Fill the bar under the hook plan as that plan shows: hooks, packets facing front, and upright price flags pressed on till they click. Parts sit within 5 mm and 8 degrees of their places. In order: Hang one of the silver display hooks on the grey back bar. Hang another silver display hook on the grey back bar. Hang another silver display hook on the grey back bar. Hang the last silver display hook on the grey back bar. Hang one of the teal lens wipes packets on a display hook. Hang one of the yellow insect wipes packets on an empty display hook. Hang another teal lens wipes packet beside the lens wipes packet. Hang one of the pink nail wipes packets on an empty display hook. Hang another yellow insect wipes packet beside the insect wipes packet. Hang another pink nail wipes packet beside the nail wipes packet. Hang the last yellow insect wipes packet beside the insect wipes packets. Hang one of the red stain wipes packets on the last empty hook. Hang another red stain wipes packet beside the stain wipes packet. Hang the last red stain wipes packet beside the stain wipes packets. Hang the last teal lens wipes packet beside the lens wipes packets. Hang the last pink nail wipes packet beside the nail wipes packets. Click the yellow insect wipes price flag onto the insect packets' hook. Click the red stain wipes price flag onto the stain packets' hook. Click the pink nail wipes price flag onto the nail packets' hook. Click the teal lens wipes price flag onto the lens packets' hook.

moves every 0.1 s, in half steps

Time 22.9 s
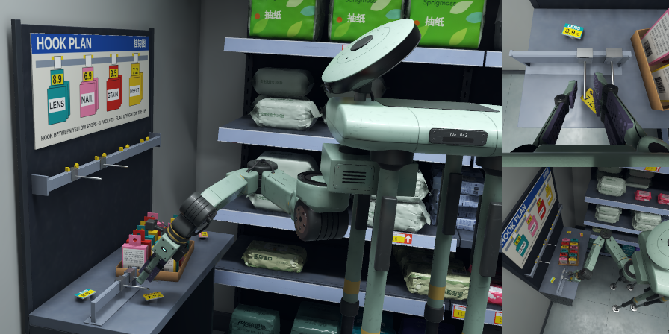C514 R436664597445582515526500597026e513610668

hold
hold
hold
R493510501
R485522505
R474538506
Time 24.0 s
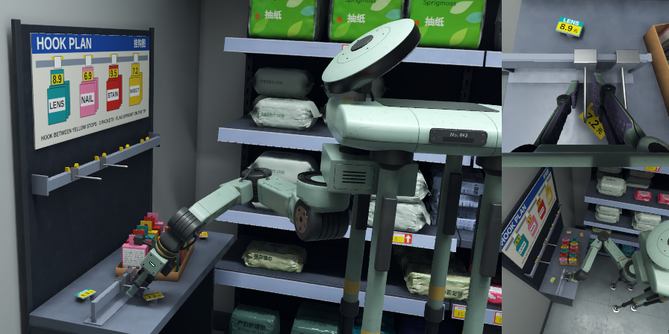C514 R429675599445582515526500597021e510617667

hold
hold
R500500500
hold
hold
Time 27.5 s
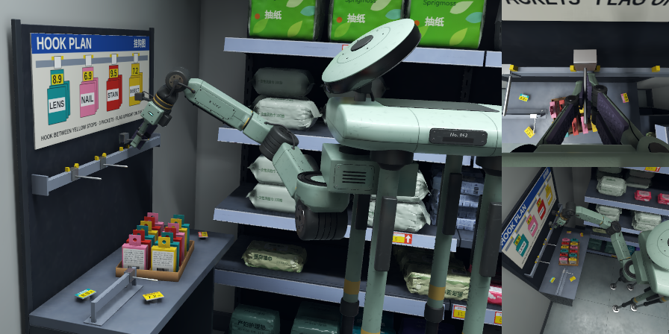C514 R414591682447584515526500597003e525584667

R500502500
R501514498497500501500
R501530498496500500500
R501544498
R500548500
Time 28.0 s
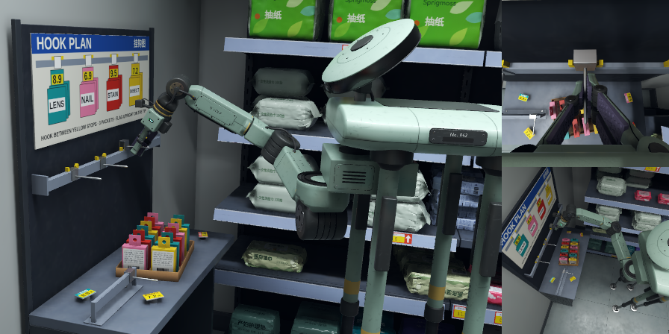C514 R414597681447584513526502596003e526588668

R500540500501500503500
R500536500500500504500
R500520500
R500508500
R500500500
hold
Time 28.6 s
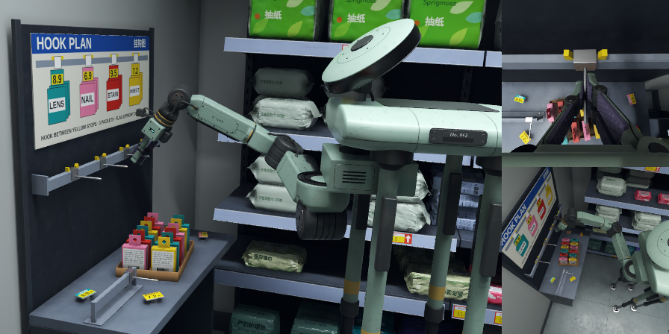C514 R414603681445582513526502596003e529592670

R500500500500500500512
R500502500
hold
hold
hold
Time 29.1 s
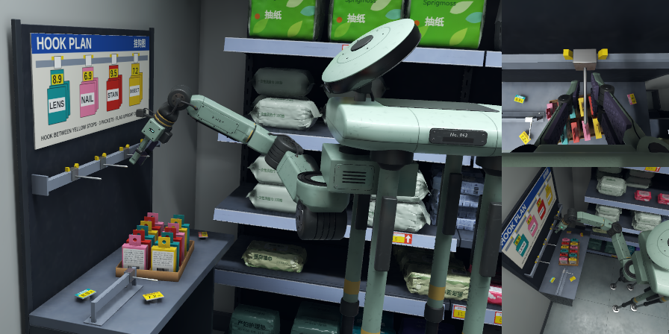C514 R414603681445582513526502596018e529593670

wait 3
R502498501
R510486498
R522468494
R541444489
R556432484500500500508
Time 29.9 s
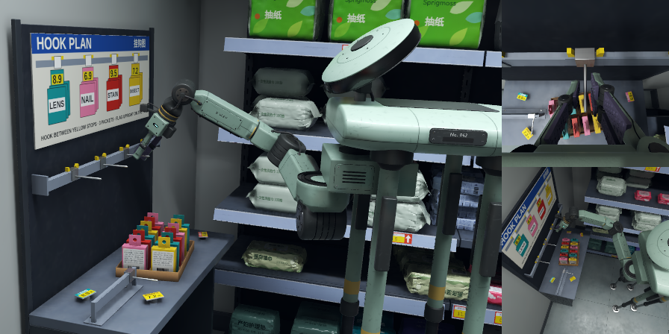C514 R418597680445582513526502596018e532590670

R556442480
R544470473
R535506458499500497500
R530536443500500496500
R522570427500500496500
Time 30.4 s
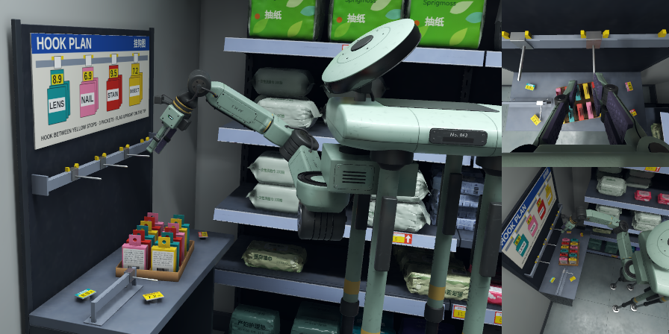C514 R430593671446583514527501596026e541587671

R514594415500500496500e514540512
R512612408498500495500
R510610407498498495500
R512608410498498495500
R510608407499500493500
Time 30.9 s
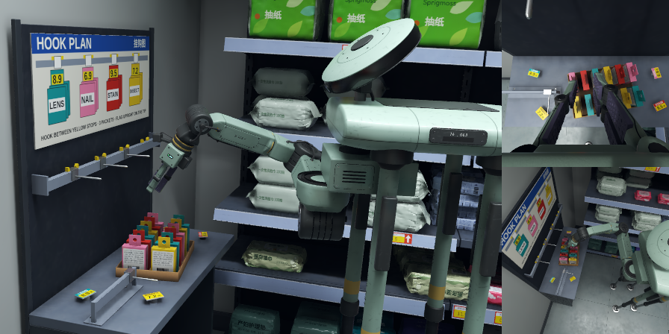C514 R434619648449585514526500596026e544597673

R510608407498500495500
R511610405498498495500
R512610408498498495500
R510608409498500495500
R510604413500500496500
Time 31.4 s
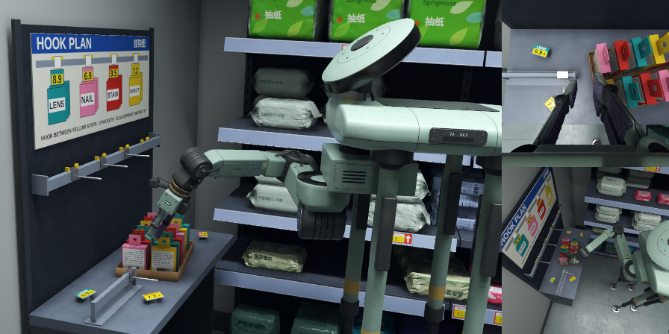C514 R437647625452587513526500596026e536604674

R510598418500500496500
R508570438500500496500
R506546459
R503520482
hold
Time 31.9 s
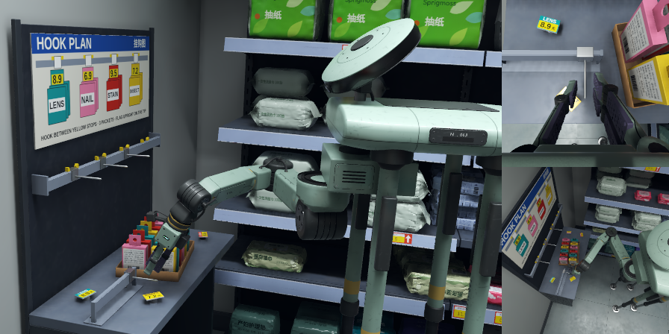C514 R439664611455588513526499596026e525610672

hold
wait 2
R495510502
R488524504498498499500
R478542506
R473552508
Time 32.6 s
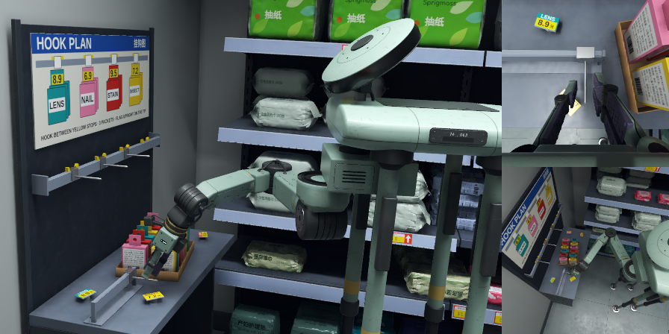C514 R437667611455588512526500597026e524612672

R477546508
R484532506500500500474
R490516502
R496508500
hold
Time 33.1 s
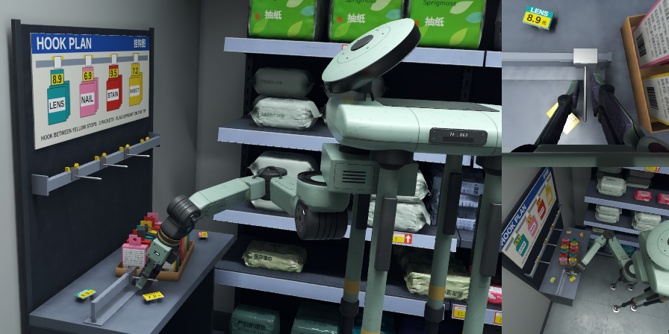C514 R432676613455589512526500597015e522616671

hold
hold
hold
hold
hold
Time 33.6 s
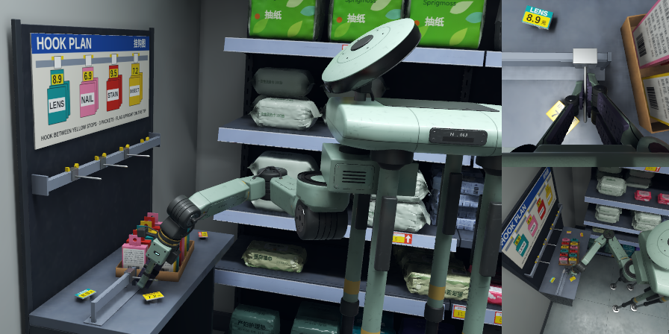C514 R432676613455589512526500597003e522616671

R500482500
R500464500
R502444505
R504434512
R506428533
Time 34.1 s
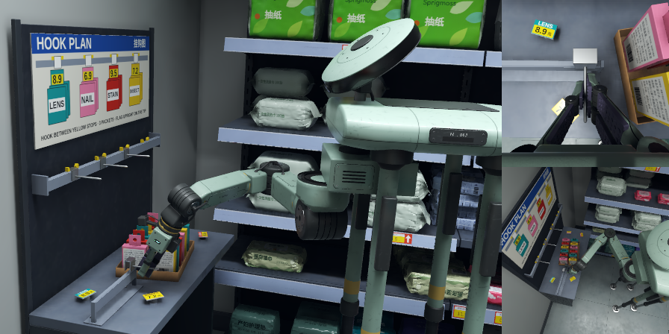C514 R433666614455589512526500597003e523611672

R510428554
R513420579
R516412591
R518404598
R518402598
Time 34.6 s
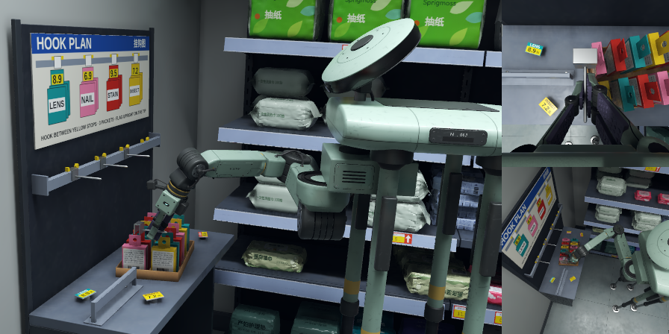C514 R436644633455589511526500597003e539603674

R518404596
R518406596501500498500
R518406598
R518406598
R518404598e518476494
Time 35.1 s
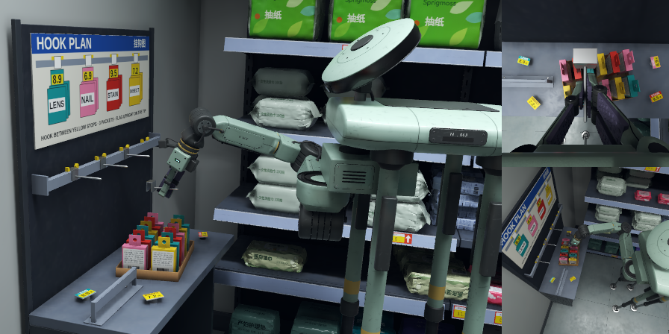C514 R440619659456589511525501597003e550595673

R518404596e505474493
R518404598
R517406596
R514408597
R510414595501502498500
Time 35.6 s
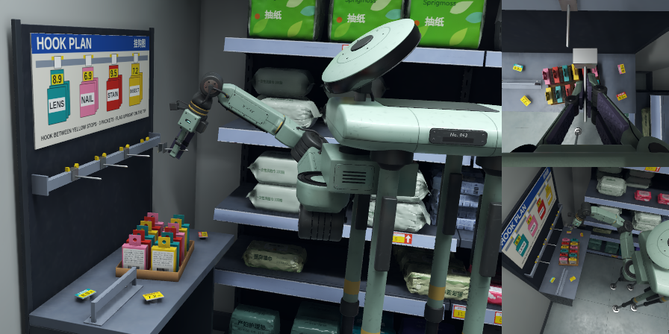C514 R444597681456589511525501597003e549587671

R497434590
R482454586
R459480583
R440502581
R424524579
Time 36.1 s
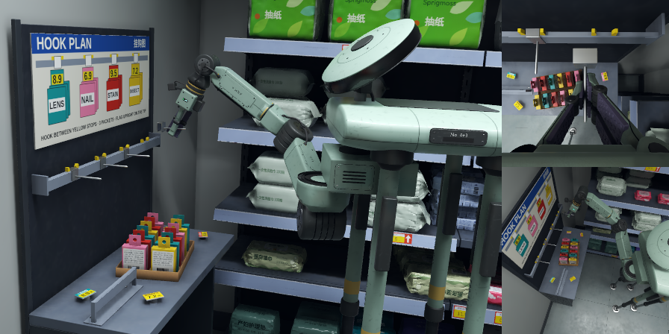C514 R438584706457590510525502597003e532579666

R419534570
R433532552
R453522535
R477510519
hold
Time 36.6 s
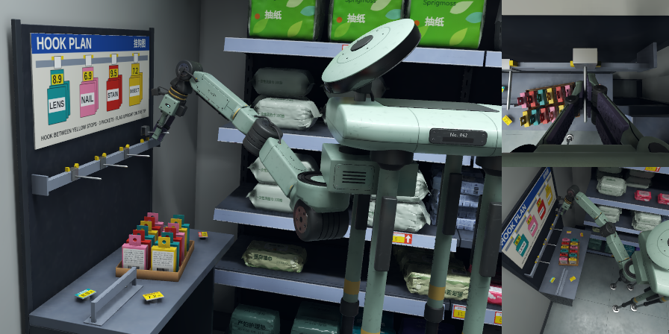C514 R424590718457590511526501597003e511579659

hold
hold
R501518498498500499500
R499534497496500498500
R500546500
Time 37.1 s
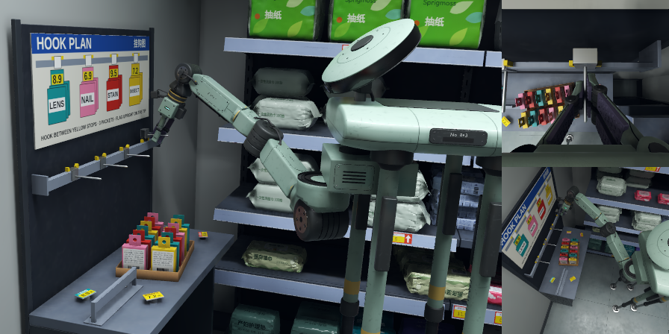C514 R424593718457590511526501597003e513581661

R499546497
R500542500501500503500
R498536499500500504500
R500520500
R498508499
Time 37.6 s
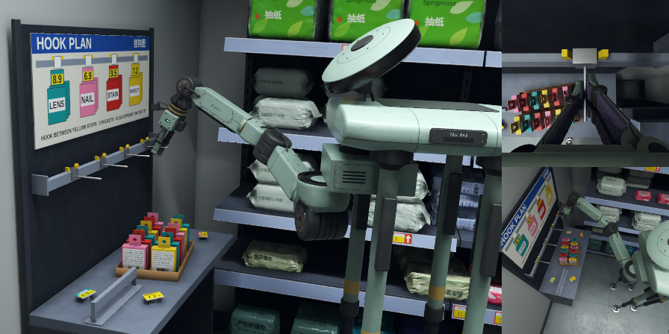C514 R424603718456589511526502597003e520587666

hold
hold
R498504499500500500512
hold
hold
hold
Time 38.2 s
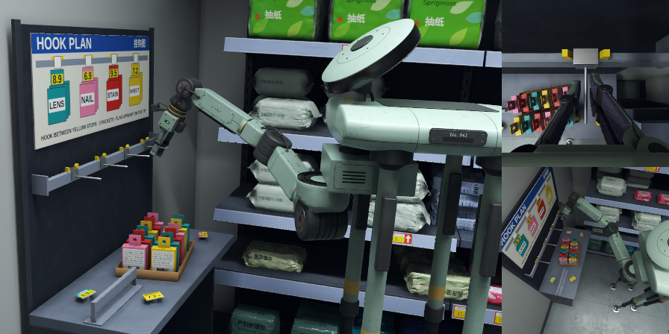C514 R424604717455589510526502597018e520588666

hold
hold
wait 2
R504492500
R512478498
R524468495501496498500
